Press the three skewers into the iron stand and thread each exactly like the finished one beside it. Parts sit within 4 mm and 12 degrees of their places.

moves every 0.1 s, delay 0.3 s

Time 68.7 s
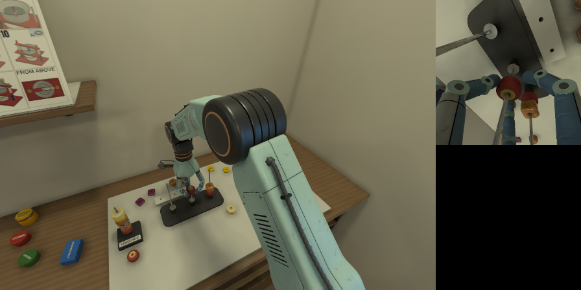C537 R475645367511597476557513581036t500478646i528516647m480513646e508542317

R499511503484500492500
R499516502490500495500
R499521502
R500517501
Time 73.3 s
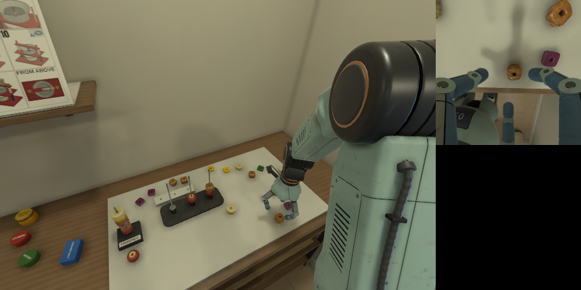C537 R560651351499600500600501491066t500459646i535521647m464521647e548519299

hold
R500503500499499500500t500505500i495497500m505497500
R500516499499496500500
R500528499500493500500t500505500
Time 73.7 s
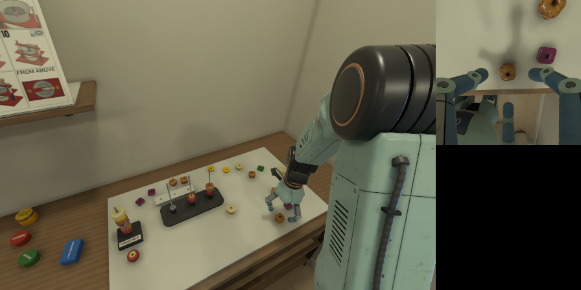C537 R561652351500600501599500490066t500459646i535521647m464521647e549519299

R500526499501494500500t500505500i495497500m505497500
R500519499t500505500i495497500m505497500
R500510500t500505500i495497500m505497500
R500505500t500505500i495497500m505497500
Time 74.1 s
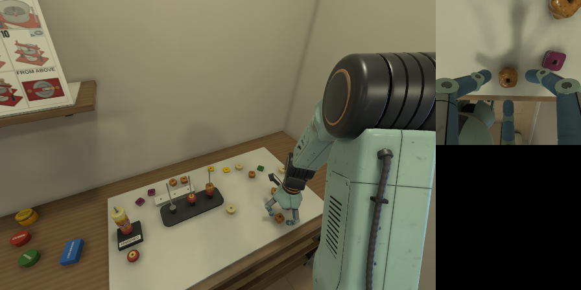C537 R561661350500600500600500497054t500465646i530518647m469518647e550524306

Rt500505500i495497500m505497500
Rt500505500i495497500m505497500
Rt500505500i495497500m505497500
Rt500505500i495497500m505497500
